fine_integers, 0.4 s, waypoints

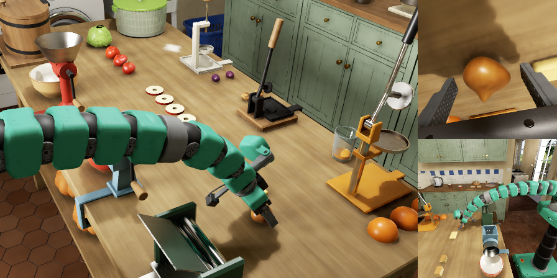R 904 -50 27, 52 -4 -85, 7 100 0, 83. Camera 303 -703 808, 46 70 -55, 85 -52 4
90414,-5015,2695,880,25889,-241,8326

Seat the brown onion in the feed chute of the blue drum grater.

90379,-5113,2637,881,25898,-246,4581
